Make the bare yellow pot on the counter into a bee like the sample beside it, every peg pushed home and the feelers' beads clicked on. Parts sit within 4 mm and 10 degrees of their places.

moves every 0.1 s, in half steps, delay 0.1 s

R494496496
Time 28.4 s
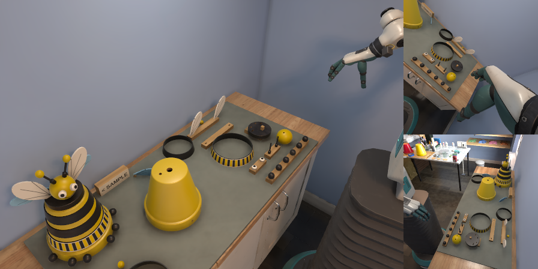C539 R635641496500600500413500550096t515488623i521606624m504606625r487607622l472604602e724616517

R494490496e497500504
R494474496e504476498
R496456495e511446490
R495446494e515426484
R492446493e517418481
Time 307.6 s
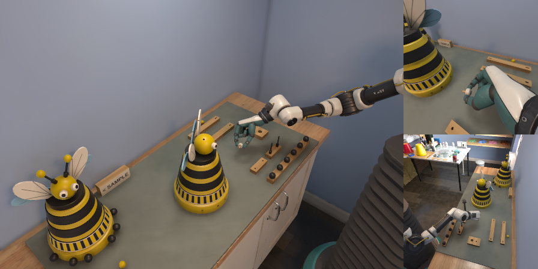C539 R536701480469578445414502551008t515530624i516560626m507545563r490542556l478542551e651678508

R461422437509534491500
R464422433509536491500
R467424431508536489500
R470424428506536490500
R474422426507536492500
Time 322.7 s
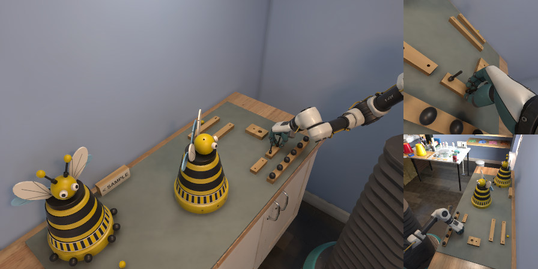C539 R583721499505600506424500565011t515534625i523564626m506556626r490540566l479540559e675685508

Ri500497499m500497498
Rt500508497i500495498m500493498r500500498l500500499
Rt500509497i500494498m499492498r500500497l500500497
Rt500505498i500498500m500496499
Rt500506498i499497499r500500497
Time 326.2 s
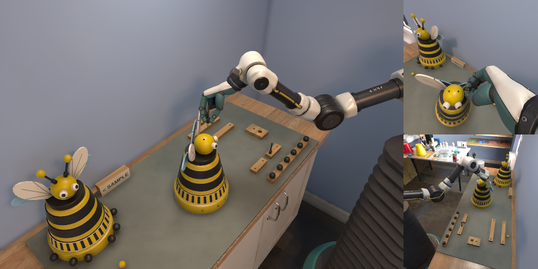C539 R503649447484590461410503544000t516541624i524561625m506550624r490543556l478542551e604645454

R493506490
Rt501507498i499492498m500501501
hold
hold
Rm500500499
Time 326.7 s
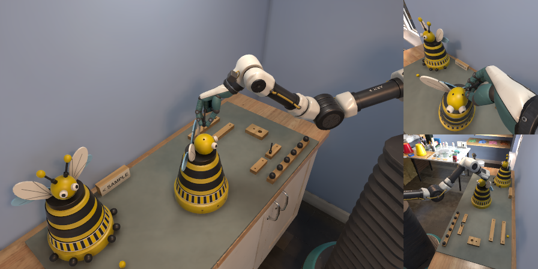C539 R502650446483590459409502542001t515540624i524561625m506551625r490543556l478542551e604646454

hold
R507496501
hold
hold
hold
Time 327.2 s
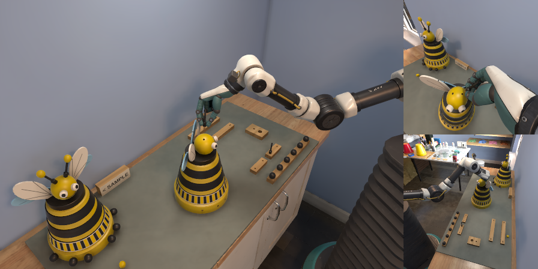C539 R503650446483590459409502542001t515540624i524561625m506551624r490543556l478542551e604646455

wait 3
R505498497498500501500
R505502497495500503500m500501501
R505508497493502503500
R505510496491502504500
R505508496492500502500
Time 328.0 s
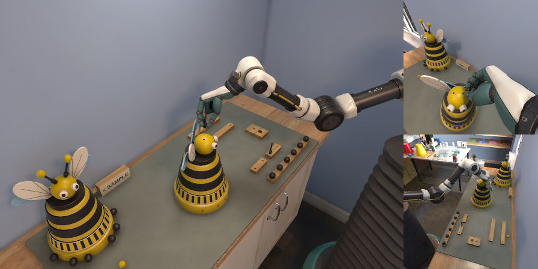C539 R503652445481587455410502543001t515540624i524561625m506551625r490543556l478542551e605649456

R505506496496500502500
R505504496
R504504494
R502500495
R502502495
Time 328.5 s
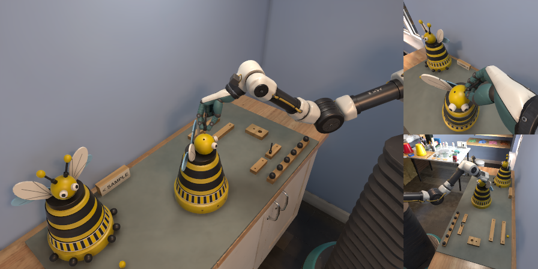C539 R503653445480586454410502543001t515540624i524561625m506551624r490543556l478542551e606651456

R504496498
Rt502509497i498491497m500499500
hold
Ri498490496
Rt502510497
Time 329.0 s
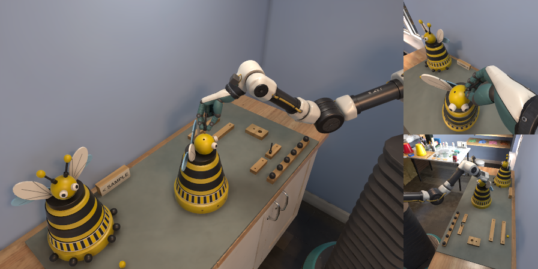C539 R503653445480586454410502543000t516540624i524561625m506550624r490543556l478542551e606651456

hold
Rt502509497i498491498m500500501
R503492501t502508497i498492498m500501501
R504484503
R504482505
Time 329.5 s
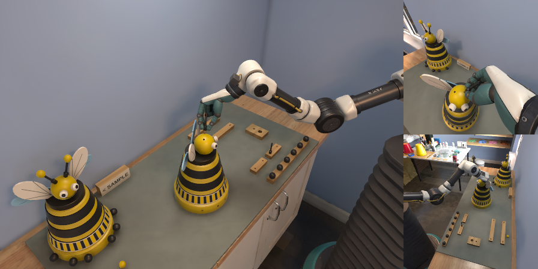C539 R503653445480586454410502543001t516540624i524561626m506550625r490543556l478542551e606651456

hold
hold
hold
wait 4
R503498496497498499500
R502500495
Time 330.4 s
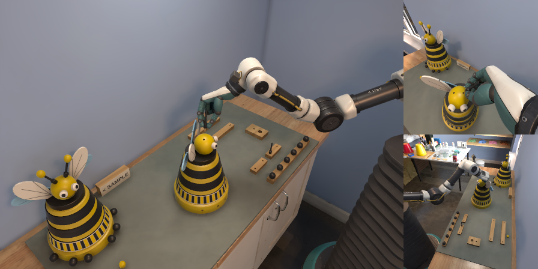C539 R503652445480586453410503543001t516540624i524561626m506550625r490543556l478542551e605650457

R502500495497500499500
R502500495
R503500496
hold
R504498498
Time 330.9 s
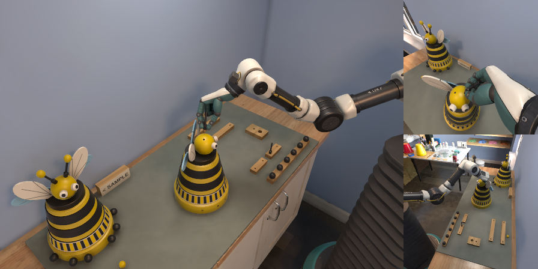C539 R503653445481586452410504542001t516540624i524561626m506550625r490543556l478542551e605650457

R504498498
R503500496
hold
hold
R505498497
Rm500500499
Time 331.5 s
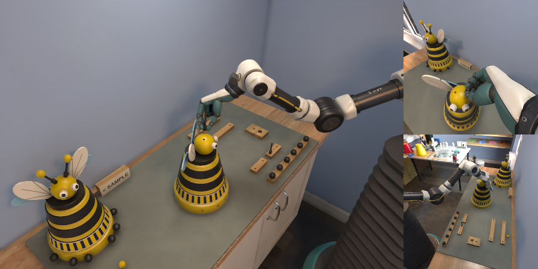C539 R503653445481586452410504542001t516540624i524561626m506550625r490543556l478542551e606650457

R504500498
hold
R503498496
R503498496
R503500496
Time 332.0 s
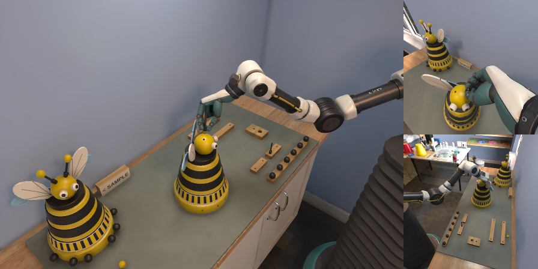C539 R503654444481586452410504542001t516540624i524561626m506550624r490543556l478542551e606651457

R503504496
R502504495
R504504494
R504504494
R502504495
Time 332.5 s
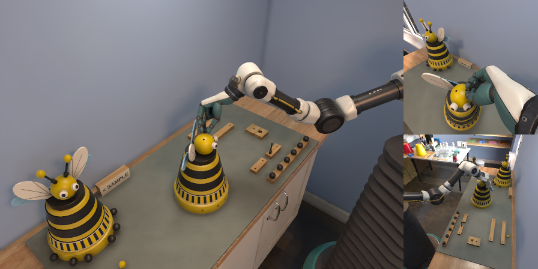C539 R503656443481586452410504542001t516540624i524561626m506550624r490543556l478542551e606652456

R502502495
hold
Rt501510497i498490497m500500501
R502496499t502512496i498489496m500499500
hold
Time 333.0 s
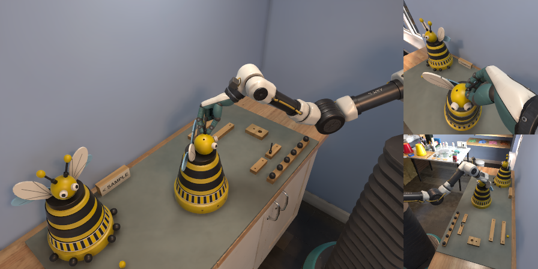C539 R503656443481586452410503543000t515540624i524561626m506550624r490543556l478542551e606652456

hold
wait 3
R504498498t501507498i499494498
Rt500501500i500499500
Rt500498500i500502500m500502500
Rt500496500i500504500m500504500
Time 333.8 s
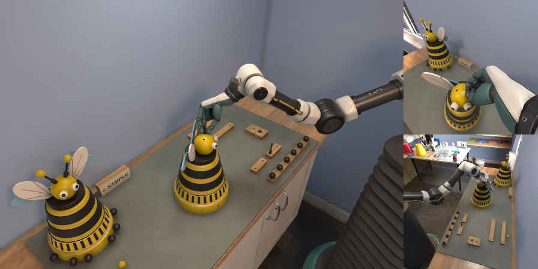C539 R503656443481586452410504542001t515539624i524561626m506550624r490543556l478542551e606652456

Rt500491500i500507500m500513501r500499501l500499501
Rt500489500i499510500m500517501l500499504
Rt500492500i500504500m500516501r500498506l500499503
Ri500498500m500508501r500499504l501499506
Ri500495500m500501501r500498507l501499504
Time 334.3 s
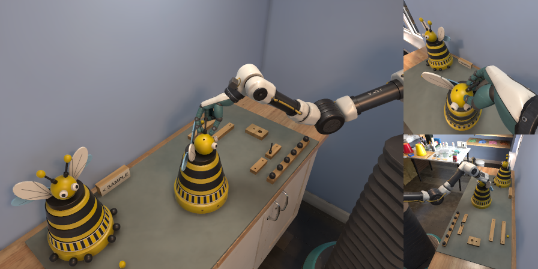C539 R503656443481586452410504542025t515529624i524571626m506566625r490542558l478540554e606652456

Rm500498500r500499505l500500503
Rr500499504l500500502
hold
R505490502r500500501
R507474510
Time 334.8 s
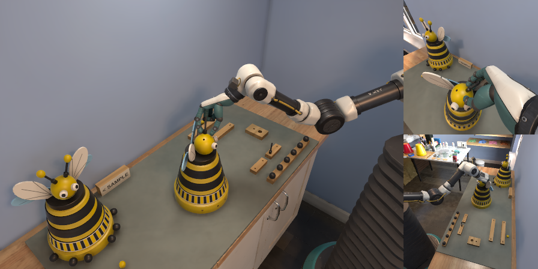C539 R503656443481586452410504542024t515528624i524566626m506566625r490540565l478540559e606652456

R511458519l501499501
R514450524
R514450524
R512456521
R510466515
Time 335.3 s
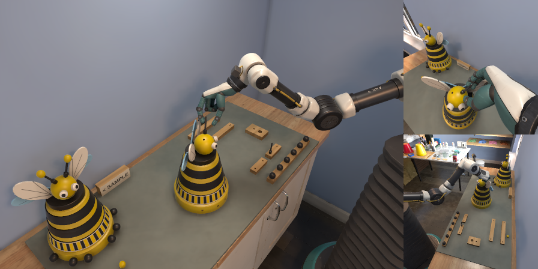C539 R505647449481586452410504543024t515527624i524566626m506566625r490540566l479539560e605648460

hold
R504492500
hold
hold
R520506504503494501500
R540520510504486500500
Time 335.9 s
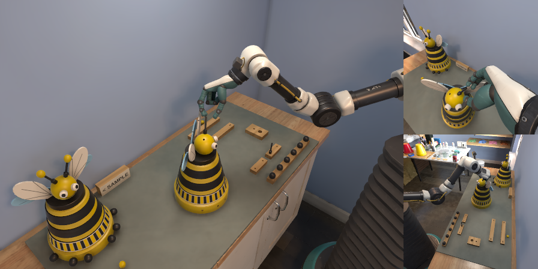C539 R506644450481586452409504542024t515527624i524566626m506566625r490540566l479539560e605648461

R560534520507478501500
R573540527507470501500
R575542528508466503500
R572540526508462503500
R567538519508462503500
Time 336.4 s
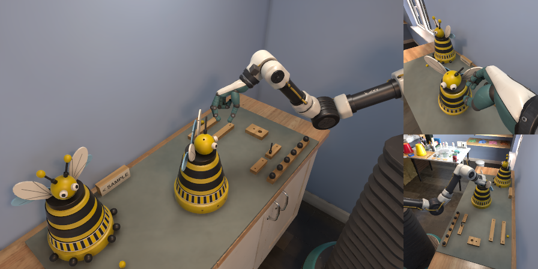C539 R521654456490589455402500521024t515527624i524566626m506566625r490540566l479539560e615663478

R561534517510462502500
R553532514509462505500
R550530512509462505500
R547528511509464505500
R545526510510464506500
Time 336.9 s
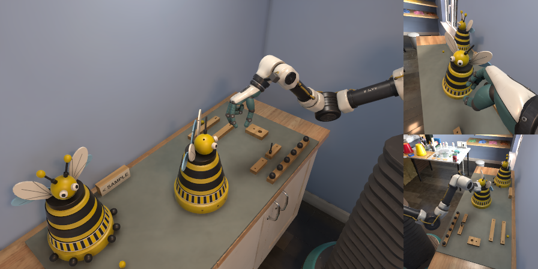C539 R534663460500592460400496491024t515527624i524566626m506566625r490540566l479539560e623666494

R542526509510464506500
R541526507510462506500
R538526506510462506500
R537526504510462506500
R537524502509464505500
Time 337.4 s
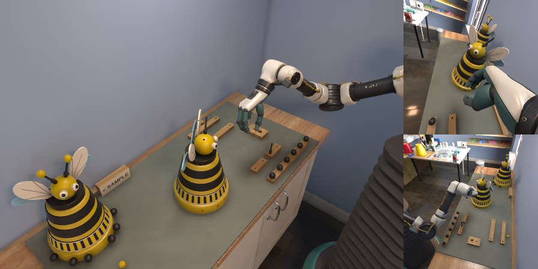C539 R545670463506595470409493459024t515527624i524566626m506566625r490540566l479539560e632665507

R536522501509464505500
R536524501510464506500
R536524501508464507500
R537524502507464506500
R537524502509462505500
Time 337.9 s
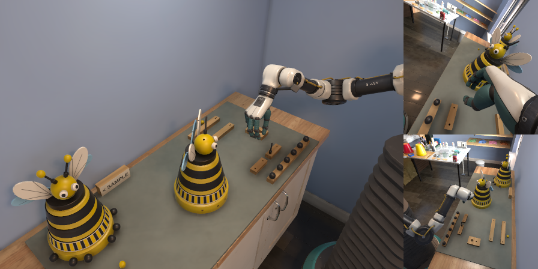C539 R555678464509598481429493430024t515527624i524566626m506566625r490540566l479539560e637662515

R541526503509462505500
R543526502506464504500
R546526504505466502500
R545526507505470502500
R539522508503476501500
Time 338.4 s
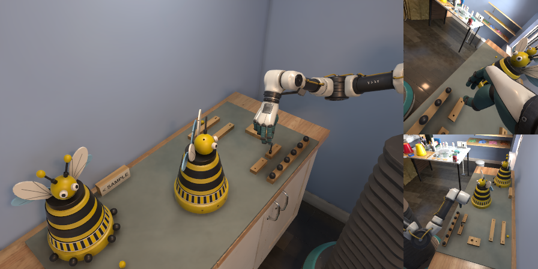C539 R564685466510599490453496412024t515527624i524566626m506566625r490540566l479539560e640661519

R529518506502484499500
R517508503500492500500
hold
hold
hold
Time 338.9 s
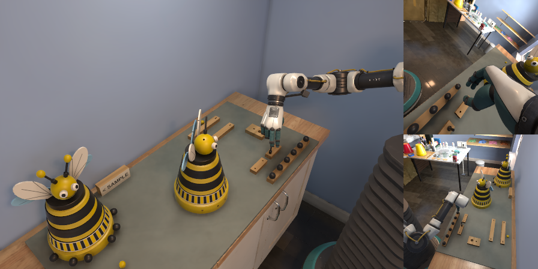C539 R570689467511599492464497407024t515527624i524566626m506566625r490540566l479539560e644658523

hold
hold
R500498496
hold
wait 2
B501499500
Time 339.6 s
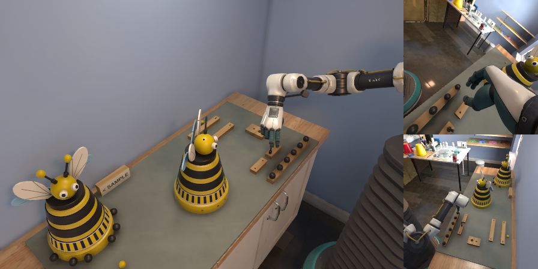C539 R570689467511599492464497407024t515527624i524566626m506566625r490540566l479539560e643658523

B505492500
B512479501
B520466502
B524460502
R487504506 B524460502
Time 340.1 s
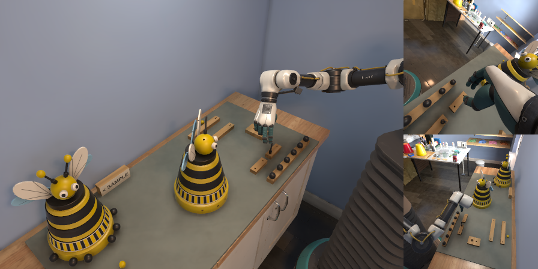C539 R562689474510599493465497407024t515527624i524566626m506566625r490540566l479539560e636658529

B520467502
B513479501
hold
hold
hold
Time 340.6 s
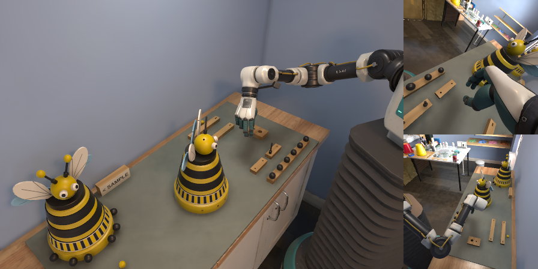C539 R549689483511599492465497406024t515527624i524566626m506566625r490540566l479539560e623658540

hold
R491504509499500498500
R490504507
hold
hold
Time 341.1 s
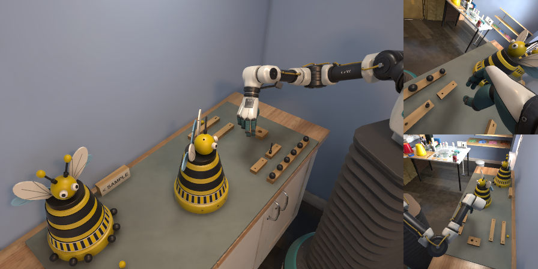C539 R549689483511599492465497406024t515527624i524566626m506566625r490540566l479539560e623658539

hold
hold
hold
hold
hold
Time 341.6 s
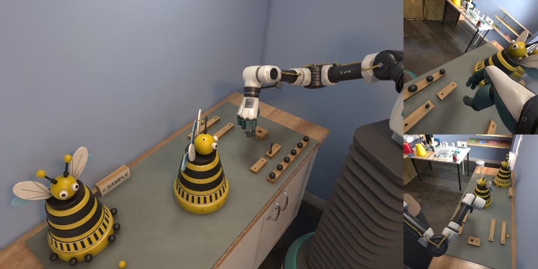C539 R550689483511599492465497406024t515527624i524566626m506566625r490540566l479539560e622659538

hold
hold
hold
R516506501500494500500t500499500i500501500m500501500
R530516508503486501500
R543524515503476501500
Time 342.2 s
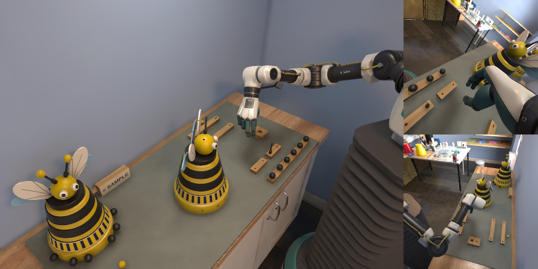C539 R551690483512599493468497405025t515527624i524566626m506567625r490540566l479539560e624657541

R546528518504470503500
R552534517503466501500
R558540515503466501500
R559538512503468501500
R554534506503474501500
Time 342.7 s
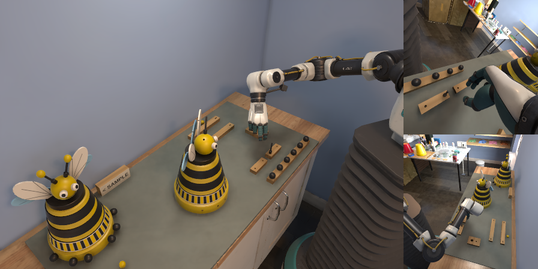C539 R562698488511599498491499400026t515527624i524567626m506567625r490540566l479539560e628652546

R542530500501480502500
R525526497500486500500
R512514497
hold
hold
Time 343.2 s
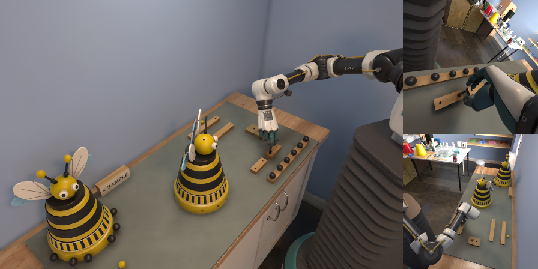C539 R571706488510599500507500400026t515527624i524567626m506567625r490540566l479539560e632652548

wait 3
R501498497
hold
hold
R502514499
R504532500501500502500
R504542500
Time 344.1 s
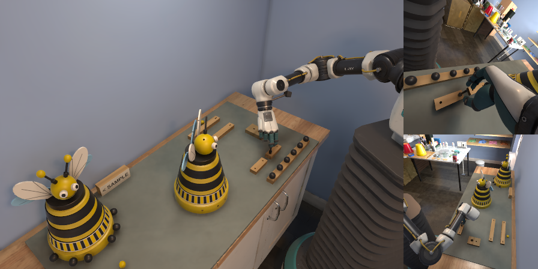C539 R572709489510599501507500400026t515527624i524567626m506567625r490540566l479539560e633655546

R504540498
R504534498
R504530498
R504526498
R503522496
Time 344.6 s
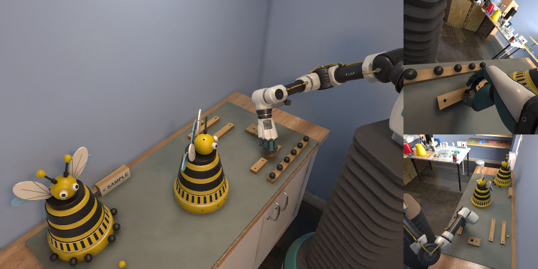C539 R572718489510599501507500400026t515527624i524567626m506567625r490540566l479539560e635662543

R503514496
hold
R502498499500498500500
Rt500505500i500494500m500496500
hold
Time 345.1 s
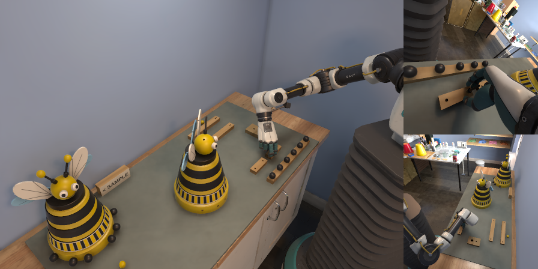C539 R573721489510599501508500400024t515527624i524566626m506567625r490540566l479539560e636665541

Rt500505500i500494500m500496500
Rt500504500i500494499m500496500
Rt500504500i500494500m500496500
Rt500504500i500494500m500496500
Rt500504500i500495500m500495500
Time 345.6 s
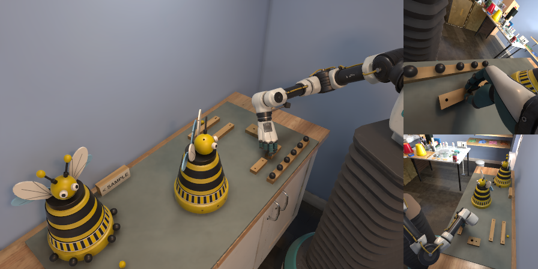C539 R573721489510599501508500400009t515534624i524556626m506560625r490540566l479539560e636665541

Rt500504500i500494500m500495500
Rt500501500i500498500m501500500
Rt500506498i499497499m500498499r500500499l500500499
Rt501511496i498495497m500496497r500500497l501500497
Rt501513495i499497497m500494497
